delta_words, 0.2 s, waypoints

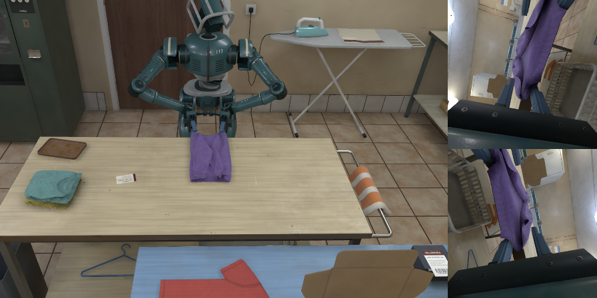R -112 1180 1736, 25 10 -96, 0 -99 -10, 38. L 23 1181 1741, -17 10 -98, -1 99 10, 33. Base. Camera 2050, 2 59 81, 100 -3 0

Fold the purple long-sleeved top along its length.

R up 1 away 3 tipaway 0 close 38 L away 3 tipaway 0 close 33 B500500500
